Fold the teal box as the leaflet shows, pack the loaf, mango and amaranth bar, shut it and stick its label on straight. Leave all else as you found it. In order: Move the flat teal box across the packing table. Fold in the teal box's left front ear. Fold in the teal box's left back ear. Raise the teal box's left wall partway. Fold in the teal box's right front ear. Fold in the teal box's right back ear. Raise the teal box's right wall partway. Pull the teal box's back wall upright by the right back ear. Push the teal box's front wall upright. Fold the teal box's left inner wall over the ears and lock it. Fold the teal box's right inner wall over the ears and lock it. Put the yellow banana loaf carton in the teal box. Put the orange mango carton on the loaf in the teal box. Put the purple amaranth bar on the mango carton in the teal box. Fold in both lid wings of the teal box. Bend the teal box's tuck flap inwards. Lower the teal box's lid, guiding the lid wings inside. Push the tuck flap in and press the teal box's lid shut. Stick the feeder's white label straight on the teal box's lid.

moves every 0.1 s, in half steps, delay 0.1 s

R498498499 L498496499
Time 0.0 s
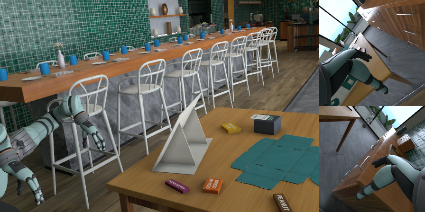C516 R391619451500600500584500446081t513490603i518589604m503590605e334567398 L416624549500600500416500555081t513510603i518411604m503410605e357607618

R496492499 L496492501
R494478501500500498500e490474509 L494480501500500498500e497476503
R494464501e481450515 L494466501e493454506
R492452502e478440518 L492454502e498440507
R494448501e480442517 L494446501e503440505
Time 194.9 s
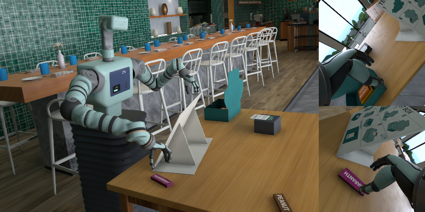C516 R485643538504600503578495562059t513503605i517575606m504575605e402580546 L537614715506600494428509569050t512492605i518430605m504430605e480610784

R499580502
R499560502
R498532500
hold
hold
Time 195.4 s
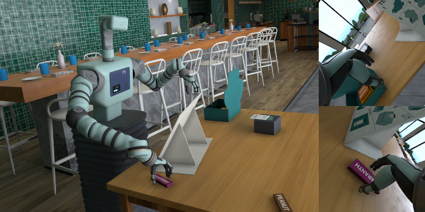C516 R484661538504600503579495562059t513503605i517575606m504575605e405591548 L537614715506600494428509569050t512492605i518430605m504430605e480610784

Rt500501500i500499500m500497500
Rt500507500i500494500m500492500
Rt500510500i500490500m500488500
Rt500510500i500491500m500488500
Rt500509500i500490500m500488500
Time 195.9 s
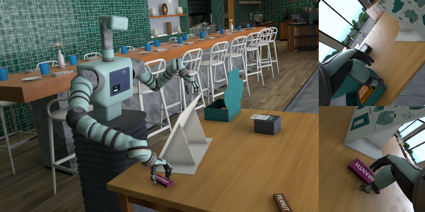C516 R484661538504600503579495562048t513508605i517570606m504568606e405591548 L537614715506600494428509569050t512492605i518430605m504430605e480610784

Rt500510500i500494500m500494500
Rt500509500i500493500m500495500
Rt500501499i500497499m500498499
Rt500505498i500494498m500496498
Rt500510497i500492498m500494498
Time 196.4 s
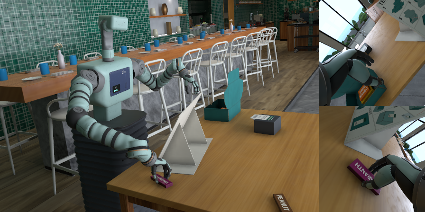C516 R484661538504600503579495562032t513516605i517560606m504560606e405591548 L537614715506600494428509569050t512492605i518430605m504430605e480610784

R499494502t501513497
R499472502t501514498i500493499m500495499
R500446500e491466490
R498420500t500513498m500494498e486450487
R498410500e486448487
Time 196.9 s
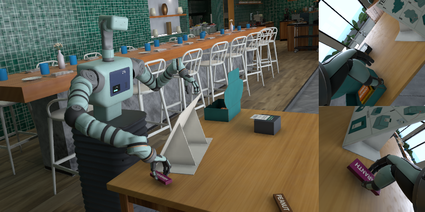C516 R485655538504600503579495562030t513516604i518559605m504559606e404587547 L537614715506600494428509569050t512492605i518430605m504430605e480610784

R498440500
R499478502502500500500
hold
hold
hold
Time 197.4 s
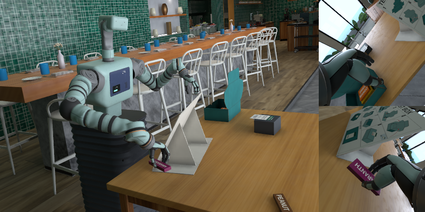C516 R485643538504600503579495562030t513516605i518559605m503559605e401580545 L537614715506600494428509569050t512492605i518430605m504430605e480610784

hold
R490456502500514498500
R482414502500528498500
R472402511500534498500
R466406523502534500500
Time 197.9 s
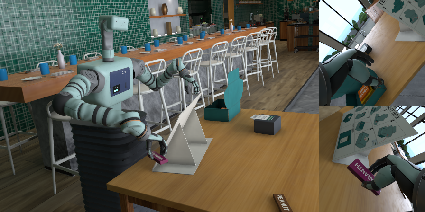C516 R482632538505600502586494550030t513516605i518559605m503559605e396573545 L537614715506600494428509569050t512492605i518430605m504430605e480610784

R461412532502534500500
R459420541501534498500
R458430554501534498500
R457440566502532500500
R464460579502532500500
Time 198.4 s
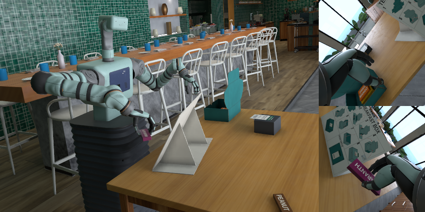C516 R471611549507600500598493519030t513516605i518559605m503559605e377551549 L537614715506600494428509569050t512492605i518430605m504430605e480610784

R476484588502534500500
R496512592502534500500
R515536585502532500500
R532550572501534498500
R539550558501532496500e579588460
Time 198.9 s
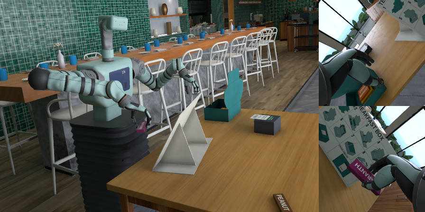C516 R469613572507600499599493489030t513516605i518559605m503559605e375548551 L537614715506600494428509569050t512492605i518430605m504430605e480610784

R525528535501522496500
R507506513
hold
hold
R498498500
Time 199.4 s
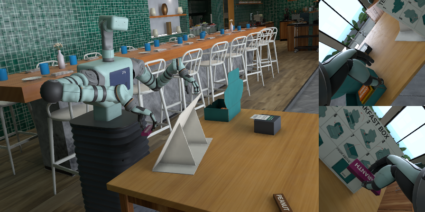C516 R474619579509600498597491476030t513516605i518559605m503559605e386560546 L537614715506600494428509569050t512492605i518430605m504430605e480610784

hold
B499503500
B494513499
B488527498
B483539497
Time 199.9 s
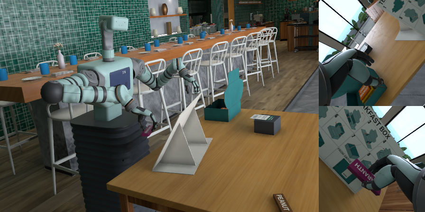C516 R474620581509600499597491476030t513516605i518559605m503559605e386560548 L537614717506600495428508569050t512492605i518430605m504430605e481610786

B480548497
B478551497
B479549497
B482543497
B486533498
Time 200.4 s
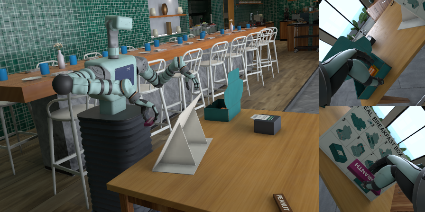C516 R476618611509600497596491475030t513516605i518559605m503559605e387560576 L541614747506600493429509570050t512492605i518430605m504430605e484610813

B491519499
B497509499
B499513499
B499527498
B499541497
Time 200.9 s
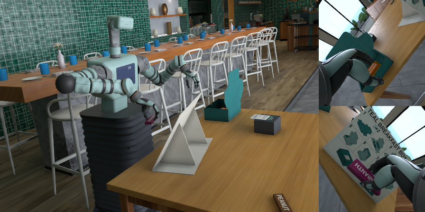C516 R477620618509600499596491474030t513516605i518559605m503559605e388560588 L543613754507600495429508570050t512492605i518430605m504430605e488610824

B498550496
B497555496
B498552496
B498543497
B499530498
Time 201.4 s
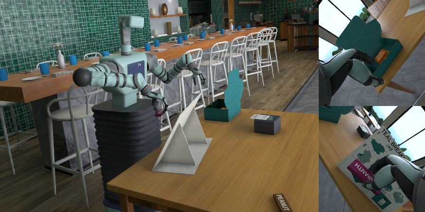C516 R490618646508600497596491473030t513516605i518559605m503559605e399560612 L557615780506600493430509571050t512492605i518430605m504430605e501610847

B500514499
B500509499
B498519498
B497535497
B497547497
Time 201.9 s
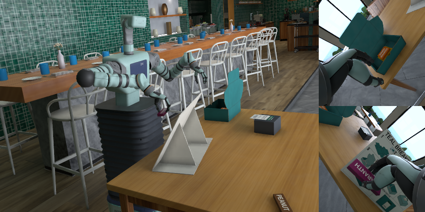C516 R492620651509600499596491472030t513516605i518559605m503559605e403560622 L561613784507600495431508572050t512492605i518430605m504430605e507610857

B497553497
B497553496
B497547496
B498536497
B499521499
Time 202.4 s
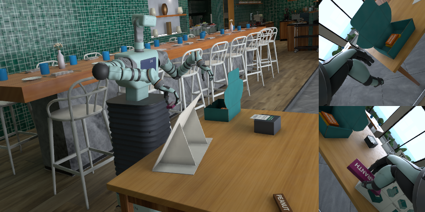C516 R506619678508600497595491471030t513516605i518559605m503559605e414560647 L576615811505600493432509573050t512492605i518430605m504430605e521610879

B501509500
B504512499
B509526498
B514540498
B517548498
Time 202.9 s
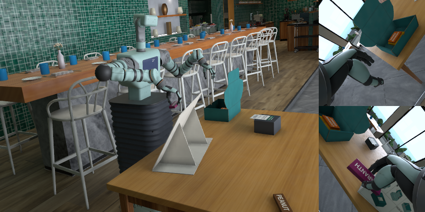C516 R510620682510600498595490470030t513516605i518559605m503559605e421561655 L581613815507600495432509573050t512492605i518430605m504430605e529610887

B517551497
B516549497
B514541497
B510529498
B505515499
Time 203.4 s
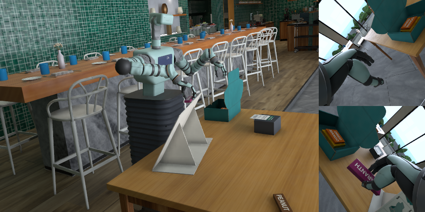C516 R533619701508600497595491470030t513516605i518559605m503559605e440560673 L605615833505600493433509574050t512492605i518430605m504430605e551610904

hold
hold
hold
hold
hold
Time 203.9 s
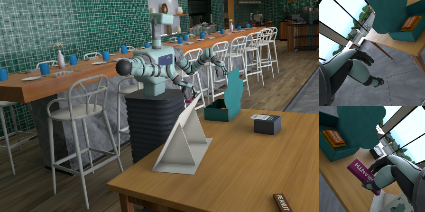C516 R533619701509600498595491469030t513516605i518559605m503559605e443560675 L605614833506600494433509574050t512492605i518430605m504430605e554610906

hold
hold
hold
R531508525500504500500
R571518553500510502500
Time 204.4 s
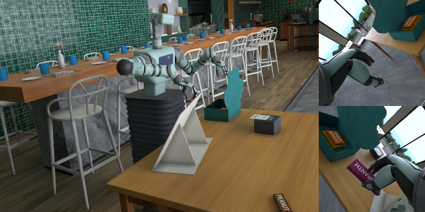C516 R534619702509600497595491469030t513516605i518559605m503559605e444560675 L606614834506600494433509574050t512492605i518430605m504430605e554610906

R588516563500510502500
R590508564500510500500
R588506565500510500500
R584504566500512500500
R584506564500512500500e624524544
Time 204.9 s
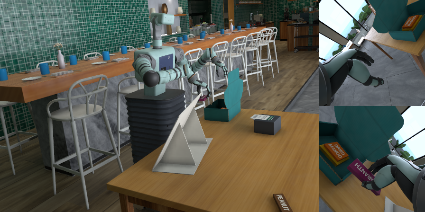C516 R558624719506600497591493460030t513516605i518559605m503559605e478580675 L606614834506600494433509574050t512492605i518430605m504430605e554610906

R587508561502510500500
R587512559502510500500
R585520559500510500500
R577536553500510500500
R562546544502510500500
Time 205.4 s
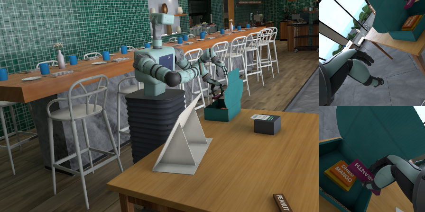C516 R582628736504600497587495451030t513516605i518559605m503559605e508586690 L606614834506600494433509574050t512492605i518430605m504430605e554610906

R535530524
R508508506501502498500t502512498i499492498m501494498
hold
R495498497
hold
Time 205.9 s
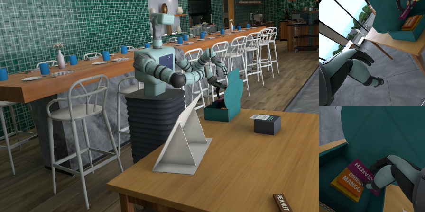C516 R589634741505600498585495447030t514516605i517559605m504558605e516590699 L606614834506600494433509574050t512492605i518430605m504430605e554610906

hold
R500498498t499513497
hold
hold
hold
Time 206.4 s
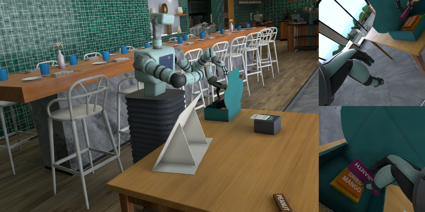C516 R589634741505600498585495447030t513516604i517559605m504558605e515590699 L606614834506600493433509574050t512492605i518430605m504430605e554610906

R498528500
R498558500
R498558500
R498546500
R496534501e499512506
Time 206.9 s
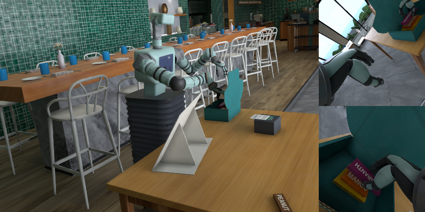C516 R589645741504600498585495447030t513516604i517559605m504558605e514595701 L606614834506600493433509574050t512492605i518430605m504430605e554610906

R496524501t500510499i500495499m500496499
R498512499t500503500i500498500m500499500
Rt500499500i500501500m500501500
Rt500499500i500501500m500501500
Rt500499500i500502500m500502500
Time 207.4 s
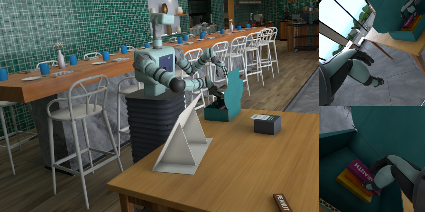C516 R589650741505600498585495447033t513514605i517560605m504559606e514598702 L606614834506600493433509574050t512492605i518430605m504430605e554610906

Rt500498500i500503500m500503500
Rt500495500i500507500m500507500
Rt500495500i500508500m500508500
Rt500497500
Ri501503500
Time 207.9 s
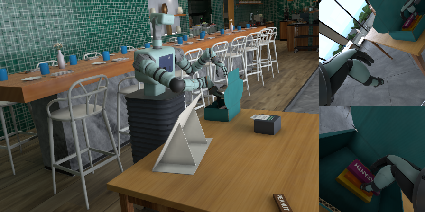C516 R589650741505600498585495447045t513509605i517567606m504567606e514598702 L606614834506600493433509574050t512492605i518430605m504430605e554610906

Rm499501500
hold
Rt500501500
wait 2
R498472500
R498444500
R496426499
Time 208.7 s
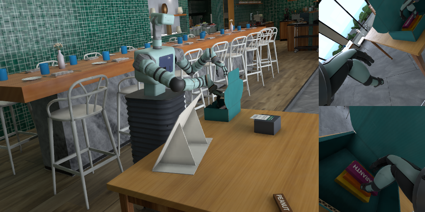C516 R589646741505600498585495447047t513510605i518569606m503569606e514597701 L606614834506600493433509574050t512492605i518430605m504430605e554610906

R496422499
R498448500
hold
R498496499
hold
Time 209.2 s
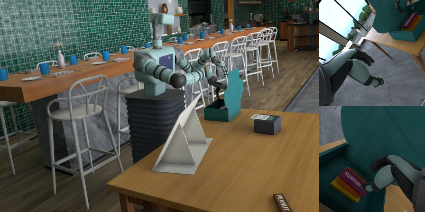C516 R589634741505600498585495447047t513510605i518569606m503569606e516591699 L606614834506600493433509574050t512492605i518430605m504430605e554610906

hold
hold
R486478495495486497500t500495500i500506500m500506500 L499486478499512494500t500505500i500494500m500494500
R474458488490470492500t500489500i500511500m500511500e472472462 L501474452496524491500t500511500i500489500m500489500
R471452484489464490500t500488500i500511500m500512500 L501470444495528489500
R469454485492466492500 L499470445495528489500m500494500
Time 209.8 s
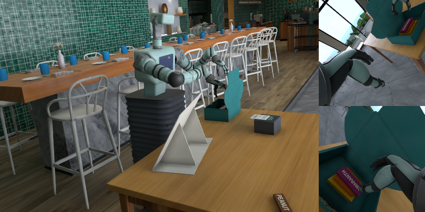C516 R586629739509599494591489460061t513503605i518577606m503576606e512588695 L607611827509599491442513581064t512499605i518422605m504422605e558610904

R471454484492466492500 L499472445495528489500
R473456482490464492500 L501474446495528489500e539508459
R474460478490464492500 L501478446495528487500
R475462473492466492500i500501500 L501480446495528487500
R478466470492466492500 L499484447495528489500
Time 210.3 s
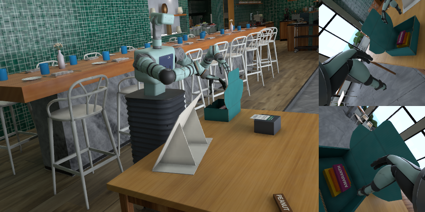C516 R580618734520597490598479494072t513497605i518581606m503582606e500580684 L608605812517597484468521592072t512503605i518419605m504419605e569610895

R479470466490466492500 L499486447495528489500
R481472464490466492500 L501488446495528489500
R482474461492464492500 L501490446495528489500e524516447
R482474459492464492500 L501492446495528489500
R482474459490464492500 L501492446495528487500
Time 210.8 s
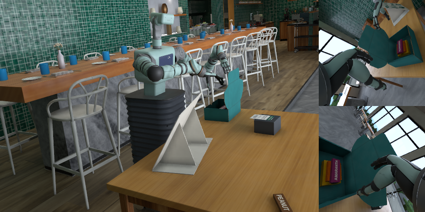C516 R575610724531594490592473528072t513497605i518582606m503582606e484573676 L609602797521594475496527596072t512503605i518419605m504419605e577612883

R482476461490464492500 L502490448495528487500
R483476463490466492500 L502492450495528489500
R485474463491466490500 L502492448495526489500
R484474461491464490500 L502492448495526489500e517504442
R484474459490464492500 L502490448495528489500e516502440
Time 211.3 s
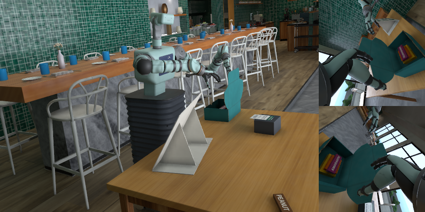C516 R572604713542591493575470559072t513497605i518582606m503582606e471562673 L610601782524591465524529592072t512503605i518419605m504419605e583613869

R485476463490468492500 L501490452495526489500
R489484480494480493500 L499494471496516493500
R495492497 L500496492
R499496504498498500500 L499496502
hold
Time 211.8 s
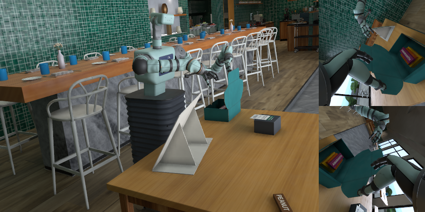C516 R569600706547588497561470573072t513497605i518582606m503582606e465561673 L611600773523588459540530587072t512503605i518419605m504419605e585613859

hold
hold
hold
L499498502
R497496505 L501498504
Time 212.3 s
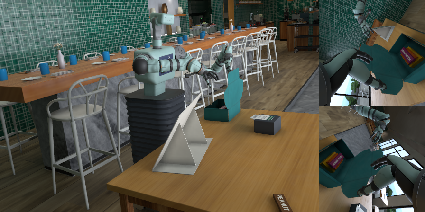C516 R570600707547588497561470573072t513497605i518582606m503582606e466561673 L611600773523588459540530587072t512503605i518419605m504419605e585613859

hold
hold
hold
hold
Re504528499
Re504558499
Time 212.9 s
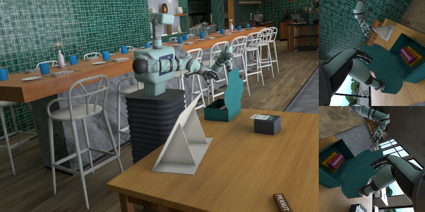C516 R570600707547588497561470573072t513497605i518582606m503582606e466561673 L611600773523588459540530587072t512503605i518419605m504419605e585613859

Re502576501
Re506582507
Re511586512
Re517590518
Re525594525
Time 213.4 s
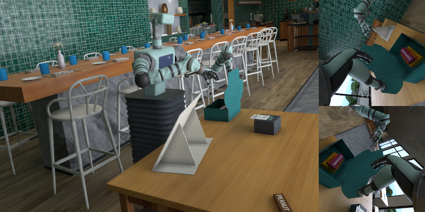C516 R569600707547588497561470573072t513497605i518582606m503582606e466580674 L611600773523588459540530587072t512503605i518419605m504419605e585613859

Re531594534
Re537592542
Re538578544
R498498500500500500500
Re511514510
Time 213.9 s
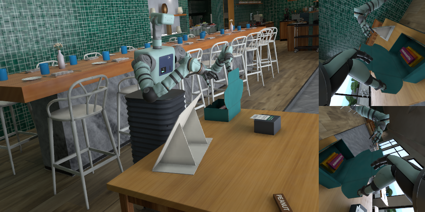C516 R569600707547588497561470573072t513497605i518582606m503582606e474604683 L611600773523588459540530587072t512503605i518419605m504419605e585613859

R499496502
hold
hold
R508496500500490500500 L504498493500510500500
R524496496500474500500 L514498480502524500500
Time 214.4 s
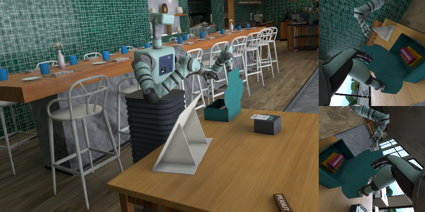C516 R570600707547588498560470574072t513497605i518582606m503582606e475606684 L611600773523588459541530586072t512503605i518419605m504419605e585613859

R535498493500464500500 L520498472502534500500
R539498492500464500500 L523498470500536502500
R539496492500464500500 L521496470500536502500
R536496495500462500500 L520494470500536500500
R536496495500464500500 L520496472500536500500
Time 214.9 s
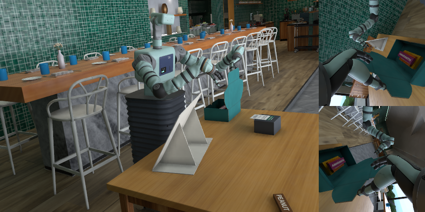C516 R580600705545588514533470590072t513497605i518582606m503582606e489600685 L617600765508589455566530569072t512503605i518419605m504419605e592606849

R536498495498466500500 L518500473500534500500
R530512497498472500500 L515512476500526498500
R520530497500484500500 L510530483500516498500
R510548500500496498500 L504546491500504500500
R502560501500506498500 L500558498500494498500i500501500
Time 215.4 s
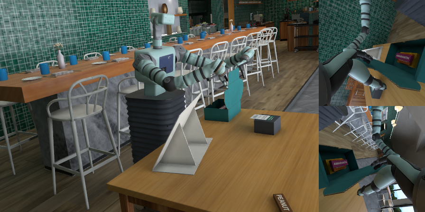C516 R588605705540588524510469595072t513497605i518582606m503582606e504592690 L621605758496589454581530551072t512503605i518419605m504419605e595597836

R495550505500516498500t500501500 L494550501498484499500t500499500i500502500
R491528506500526498500t500506501i500497501m500499500 L490528502498474499500t500492501i500506501m500503500e473550517
R491510506500534498500t500502500i500498500m500498500 L489510505498466499500t501480501i500513501m500507500
R490500509501538498500t500503500i500497500m500496500 L487502505496462501500t502465497i499522499m500513499
R490498509503538497500i500498499 L487500505496462501500t504460492i499526496m500516498
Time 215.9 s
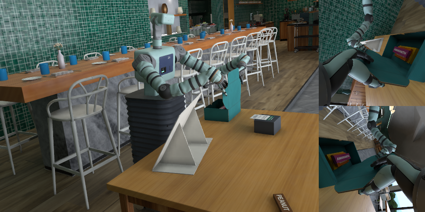C516 R588615706545588515529469591069t511500605i518580606m504582606e497603691 L620615759507588453568530567055t512493606i518428606m504422605e589609840

R490498509503538497500t502503500i500498500m500496500e463538507 L486498503496462501500t503471491i500517497m499514498
R490500511504538499500t502504500i500497500m499495500 L486496501497462503500t503487495i500505499m499507499
R491500515504538499500i500496500m499495500 L484496500497464505500t502507501i500490502m499499501
R493498514506538499500i500499500m499499500 L481496498497464505500t501524504i500480502m499493501e471530507
R493498514506538499500t502508501i500496500m499497500 L481496498499462504500i501484502m499494502e469530501
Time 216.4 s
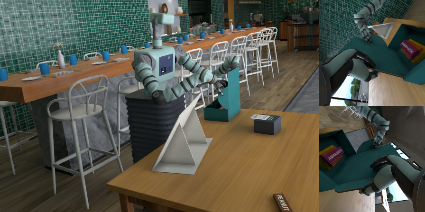C516 R585615708549587501558466574061t511502604i518575606m504577605e486612692 L618615760522587455540534585020t511471602i517443605m504435604e582619848

R496498516506538501500t502512500i500494500m499496499 L483496496499462504500i501495500m499500501
R498498517508538500500t502511500i500493500m499496500 L482498492497462505500t502514500i500496500m499497501
R499498521508538500500t502511500i500493500m499494500 L481498490496464507500t503511500i500497500m500495501
R502498524508538500500t502508499i500493499m499494500e509532535 L478496487496464507500t503505500i500501500m500496501
R510498533508532498500t502506499i500496499 L474498480495468505500t503503499i500500499m500495500
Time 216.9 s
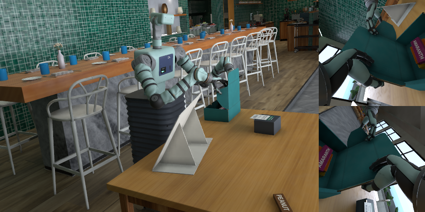C516 R585615712547588489580463547043t511513605i518567606m504571605e482618696 L613615758531587463506537593054t512497605i518429606m504431606e574626847

R519496545507526496500t502500500i500501500m500499500 L471498464495474505500t501493500i500504500m500503499
R512496530503506497500t502495500i500506500m500502500 L482498478496494501500t501481499i500509499m500508498
R493498496497482497500t502494500i500506500m500503500 L502498508499518496500t502471497i500515498m500511498e510496514
R481496474493468496500t503495500i500504500 L515496527501532494500t501498500i500496500m500496500
R480492468493464496500t503496500 L518490533498536492500
